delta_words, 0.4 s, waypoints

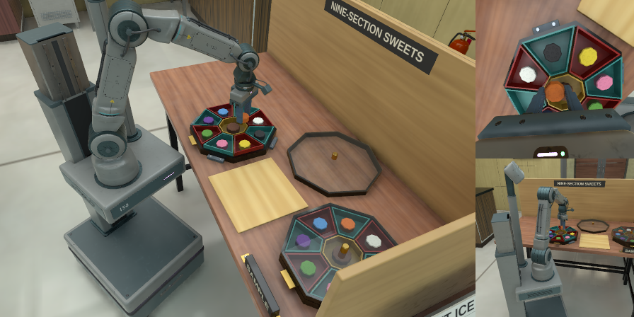R 40 712 966, 1 100 1, -54 1 -84, 39. Base. Camera 790, 2 69 72, 100 -3 0

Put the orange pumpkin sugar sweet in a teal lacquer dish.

R down 5 away 76 ccw 9 close 1 B500500500
